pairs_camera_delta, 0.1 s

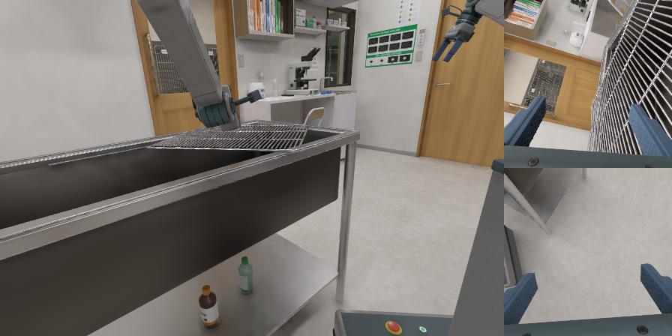R 775 -449 1007, -34 81 48, 28 -39 87, 110. L -61 -182 746, 9 -26 96, 27 94 22, 88. Camera 867, -6 -95 -32

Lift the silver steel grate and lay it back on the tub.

R: position x=+0 y=+0 z=+0 rotation rx=+0.1 ry=+0.0 rz=+0.0 | L: position x=-40 y=+29 z=-38 rotation rx=+0.2 ry=+6.0 rz=+7.5
